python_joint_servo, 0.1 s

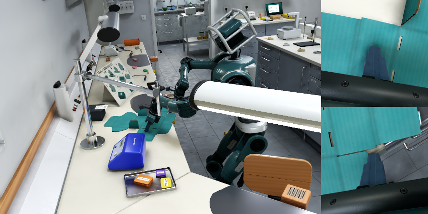R joints 84 40 -102 126 50 -84 100, 422 -138 885, 45 -8 -89, -16 -99 1, 0. L joints 86 36 -99 98 61 -65 60, 557 129 893, 45 -6 -89, -17 -98 -2, 0. Torso joints 384. Base. Camera 299 1735 1715, 9 -92 -39, -99 -7 -8
right.servo_j([1.466, 0.707, -1.787, 2.202, 0.865, -1.465, 1.748])
right.gripper.move(0.000)
left.servo_j([1.494, 0.622, -1.724, 1.704, 1.060, -1.141, 1.047])
left.gripper.move(0.000)
torso.move(0.384)
base.move(0.000, 0.000, 0.000)

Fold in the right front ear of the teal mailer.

right.servo_j([1.466, 0.723, -1.763, 2.214, 0.863, -1.432, 1.748])
left.servo_j([1.484, 0.616, -1.728, 1.694, 1.067, -1.129, 1.039])
